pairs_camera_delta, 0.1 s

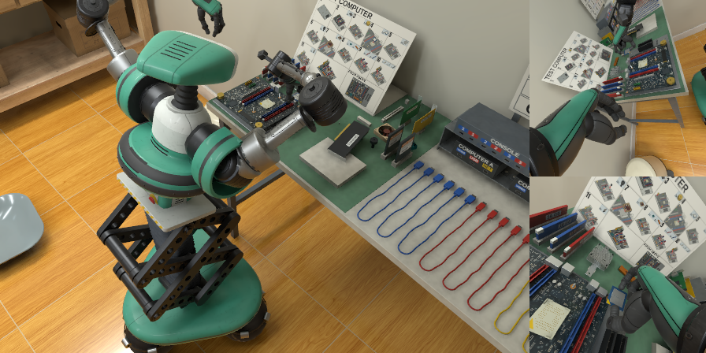R 114 -269 1669, 0 67 74, 76 -48 43, 20, tips 17 22 107, 17 70 108, 6 45 62, -10 42 56, -22 42 51. L -192 -524 1750, 1 67 74, -94 -24 24, 13, tips 15 -33 125, 24 -61 126, 7 -61 126, -10 -41 66, -21 -39 59. Base. Camera 1964, -1 -67 -74

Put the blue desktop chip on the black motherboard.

R: position x=-56 y=-6 z=+7 rotation rx=-0.2 ry=+0.3 rz=-0.3 grip=-15 thumb thumb_x=+1 thumb_y=+3 thumb_z=-2 index index_x=+1 index_y=-6 index_z=-2 middle middle_x=+0 middle_y=+0 middle_z=+0 ring ring_x=+0 ring_y=+1 ring_z=-1 little little_x=+1 little_y=-1 little_z=+0 | L: position x=+0 y=+0 z=+0 grip=+1 thumb thumb_x=+0 thumb_y=+0 thumb_z=+0 index index_x=+0 index_y=+0 index_z=+0 middle middle_x=+0 middle_y=+1 middle_z=+0 ring ring_x=+0 ring_y=+0 ring_z=+0 little little_x=+0 little_y=+0 little_z=+0 | base forward=+0 left=+0 turn_left=+0.0
